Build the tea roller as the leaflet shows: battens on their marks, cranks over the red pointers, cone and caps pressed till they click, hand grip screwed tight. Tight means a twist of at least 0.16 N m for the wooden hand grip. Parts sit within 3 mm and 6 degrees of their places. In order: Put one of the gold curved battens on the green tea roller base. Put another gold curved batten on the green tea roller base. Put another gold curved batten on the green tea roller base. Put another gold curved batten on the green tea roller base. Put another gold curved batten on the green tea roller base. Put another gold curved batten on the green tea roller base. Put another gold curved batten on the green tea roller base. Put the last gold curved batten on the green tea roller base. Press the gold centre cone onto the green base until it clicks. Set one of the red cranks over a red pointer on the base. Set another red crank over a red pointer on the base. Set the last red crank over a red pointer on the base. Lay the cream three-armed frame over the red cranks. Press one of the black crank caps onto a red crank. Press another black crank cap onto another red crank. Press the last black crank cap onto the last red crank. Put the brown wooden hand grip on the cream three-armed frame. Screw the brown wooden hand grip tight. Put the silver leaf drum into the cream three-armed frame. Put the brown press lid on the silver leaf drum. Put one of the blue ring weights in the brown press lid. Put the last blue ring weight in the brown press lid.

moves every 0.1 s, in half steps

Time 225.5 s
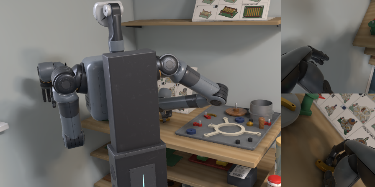C517 R525688710500600501521499598001t517533607i525557608m506544572r487540564e582624620 L378630656500600501534501406096t517513622i529394623m506393625r482393621e414654591

Rt501505498i500494498m500500497r500500497
Rm500500497r500500497
Rm500500497
R501502497m500500497r500500497
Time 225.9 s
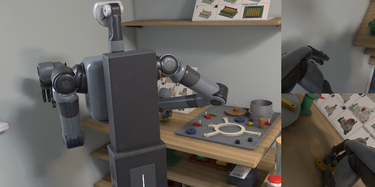C517 R525688710500600501521499598001t517533607i525557608m506544569r487540561e582624620 L378630656499600501534501406096t517513622i529394623m506393625r482393621e414654591

R501496497
R502488499m500500497r500501497
R500480500
R500480500t501506498m500500497r500501498
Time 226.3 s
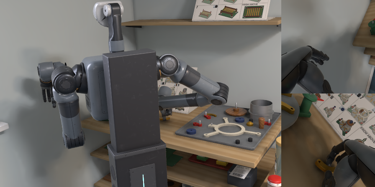C517 R526685709500600500521500598001t517533607i525557609m506544566r487541558e583623620 L378630656499600501534501406096t517513622i529394623m506393625r482393621e414654591

R500488500
hold
Ri500494497m500501499r500501499
hold
R498498501
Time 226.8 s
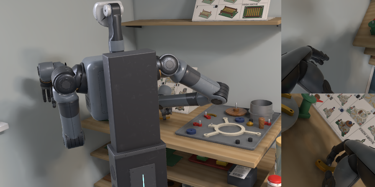C517 R526684709500600500521500598001t517533607i525557609m506545564r486542556e583622620 L378630656499600501534501406096t517513622i529394623m506393625r482393621e414654591

R494486501
R484474504
R465466511500504500500
R447462518500508500500
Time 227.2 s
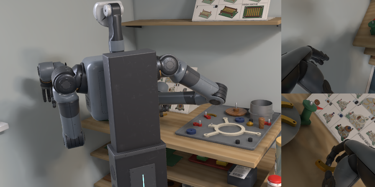C517 R520678711500600500523500597001t517533607i525557609m506545564r486542556e581623623 L378630656499600501534501406096t517513622i529394623m506393625r482393621e414654591

R426462527500512500500
R413466531500514500500e436542578
R405470533499514498500
R402472532499516498500
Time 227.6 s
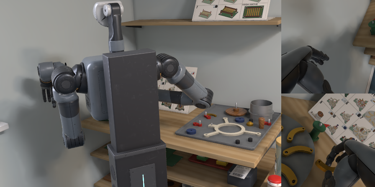C517 R500671718500600500533500594001t517533607i525557609m506545564r486542556e568632638 L378630656499600501534501406096t517513622i529394623m506393625r482393621e414654591

R402476532500516500500
R402482532500516500500
R400486533500516500500
R401488535501516502500
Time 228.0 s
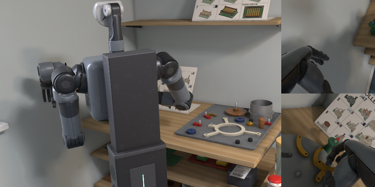C517 R478667725500600500545500589001t517533607i525557609m506545564r486542556e545638653 L378630656499600501534501406096t517513622i529394623m506393625r482393621e414654591

R401494535501518502500e396492551
R402498532502518499500e398484546
R414506529502514499500
R427514524501510502500
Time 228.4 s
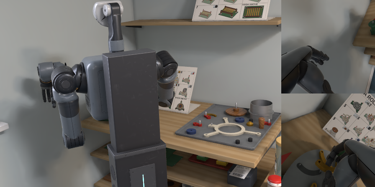C517 R458668732501600500555500583001t517533607i525557609m506545564r486542556e523636663 L378630656499600501534501406096t517513622i529394623m506393625r482393621e414653591

R450522517501508502500
R473524509
R491516505
hold
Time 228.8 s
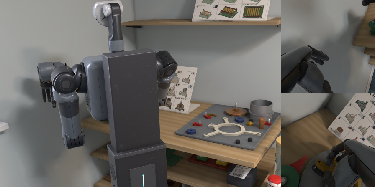C517 R453672734500600500558500582001t517533607i525557609m506545564r486542556e514634664 L378630656499600501534501406096t517513622i529394623m506393625r482393621e414653591

hold
hold
R502502495500498500500
R500504491500496500500
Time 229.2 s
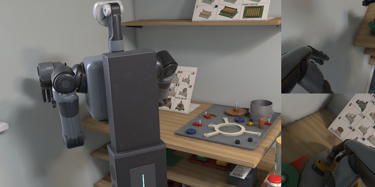C517 R453672733500600500557500582001t517533607i525557609m506545564r486542556e515635664 L378630656500600501534501406096t517513622i529394623m506393625r482393621e414653591

R501508493
R501512497
R499510498
hold
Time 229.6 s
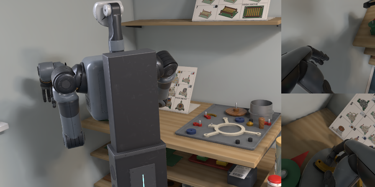C517 R453674732500600500556499583001t517533607i525557609m506545564r486542556e515636663 L378630656499600501534501406096t517513622i529394623m506393625r482393621e414653591

R497504499
R499504503
R500504504
R504502503
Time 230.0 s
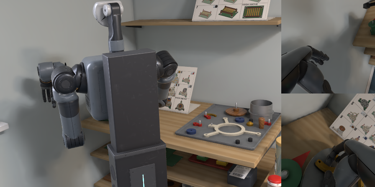C517 R452675733500600500556500583001t517533607i525556609m506545564r486542556e515635663 L378630656500600501534501406096t517513622i529394623m506393625r482393621e414653591

R504500500
R505502497
R504504498
R502504499
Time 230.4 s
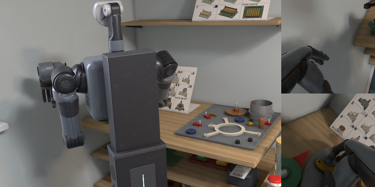C517 R453675733500600500556500583001t517533607i525556609m506545564r486542556e516636663 L378630656500600501534501406096t517513622i529394623m506393625r482393621e414653591

R500506500
R500508500
hold
hold
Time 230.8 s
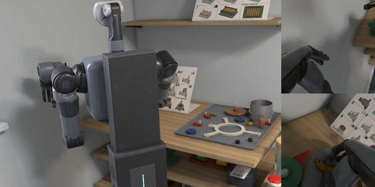C517 R453676733500600501556499583001t517533607i525556609m506545564r486542556e515636662 L378630656499600501534501406096t517513622i529394623m506393625r482393621e414653591

R502504499t501504499i500495497
Rt500501500i500498499
Rt500499500i500501500
Rt500499500i500502500
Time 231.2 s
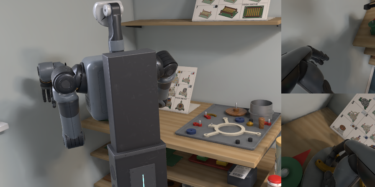C517 R453676733500600501556499583003t517532607i525557609m506545564r486542556e515636662 L378630656500600501534501406096t517513622i529394623m506393625r482393621e414653591

Rt500498500i500502500
Rt500497500i500503500
Rt500494500i501508500m500500502r500499502
Rt500492501i501510501m500499505r500499505
Rt500493501i501509501m500498507r500499505
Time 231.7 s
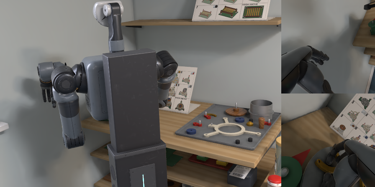C517 R453676732500600500556500583012t517526607i526565608m506544567r487541560e515636662 L378630656499600501534501406096t517513622i529394623m506393625r482393621e414653591

Rt500495501i500507501m500499508r500499506
Rt500499501i500502501m500500507r500499506
Rt500501500i500499500
Rt500504499i499495499m500500499r500500501
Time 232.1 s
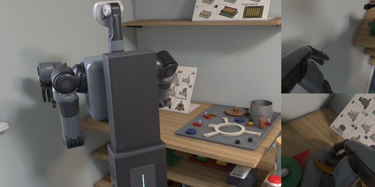C517 R453676732500600500556500583015t517524607i526567609m506544575r487540566e515636662 L378630656499600501534501406096t517513622i529394623m506393625r482393621e414653591

Rt501506498i500493498m500500497r500500497
hold
Rt501504499i500496499m500500497r500500497e504494507
Rt500503500m500500497r500500497e516480523
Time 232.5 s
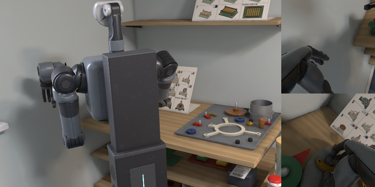C517 R453677732500600500556500583005t518530605i525561606m506544571r487540562e516636663 L378630656500600501534501406096t517513622i529394623m506393625r482393621e414653591

Rt500501501i500500501m500500497e525462541
R500500500i500502501m500500497r500500497e528452546
R502502499t499495502i500505502m500500506r500500506e524446546
Rt499494502i500505502m500500506r500500506e520442544
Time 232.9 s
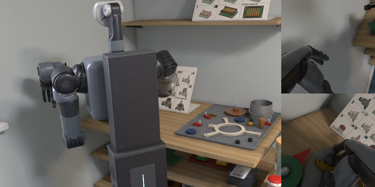C517 R453676733500600501556499583006t518530606i525563607m506543571r487540563e521626672 L378630656499600501534501406096t517513622i529394623m506393625r482393621e414654591

R502504499497500499500t499494502i501505502m500500506e514440540
Rt499495502i500504502r500500502e508436538
R502506499t499495502i500504502e504446529
Re501470515
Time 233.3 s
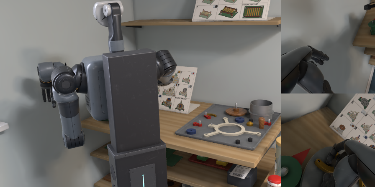C517 R453676733500600501556499583012t517526607i526565608m506543575r487540567e523613680 L378630656499600501534501406096t517513622i529394623m506393625r482393621e414654591

hold
Ri500503502
Rt499498502
hold
R502500499
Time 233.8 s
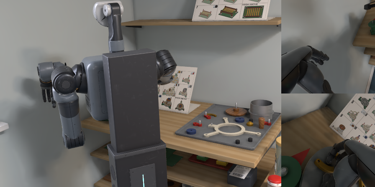C517 R453675733500600501556499583012t517526608i526566609m506543575r487540567e523611681 L378630656499600501534501406096t517513622i529394623m506393625r482393621e414654591

R504486500t499498501
R517472507498496501500
R536462518498488501500t500501499i500499499
R560462525500476500500t501502499i500498499
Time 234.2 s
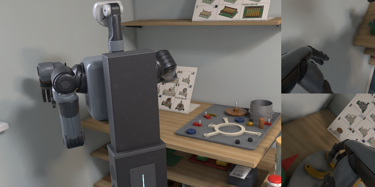C517 R458670735500600500551500586014t517525608i526568610m506543575r487540567e529609682 L378630656500600501534501406096t517513622i529394623m506393625r482393621e414654591

R579464531500464500500i500498499
R591468532498456501500e610450482
R595472528498452501500t500501500e612442472
R596472525499450503500
